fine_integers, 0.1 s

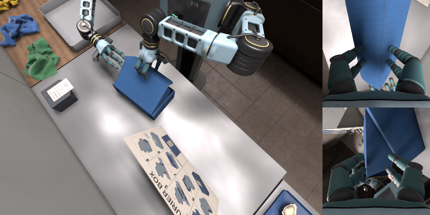R 440 -158 961, 12 94 -31, -61 -18 -78, 51, tips 19 -34 131, 19 34 131, -19 34 131, -19 -33 131. L 418 -8 995, 28 -2 -96, 96 -9 28, 52, tips 18 34 131, 19 -34 131, -19 -33 131, -19 34 131. Base. Camera 680 253 1577, -24 -19 -95, -55 83 -2
44039,-15789,96104,-17729,6863,3381,5137,1856,-3384,13120,1857,3373,13081,-1857,3379,13149,-1857,-3274,13082,41825,-770,99493,21621,19622,2840,5211,1848,3403,13073,1857,-3428,13103,-1857,-3346,13117,-1857,3384,13112,0,0,0

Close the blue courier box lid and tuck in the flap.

43809,-18257,96742,-17726,6845,3383,5121,1856,-3405,13122,1857,3391,13158,-1857,3269,13147,-1857,-3374,13082,42592,-839,97457,21501,19525,2941,5205,1848,3390,13071,1857,-3515,13104,-1857,-3446,13117,-1857,3371,13119,-10,8,0
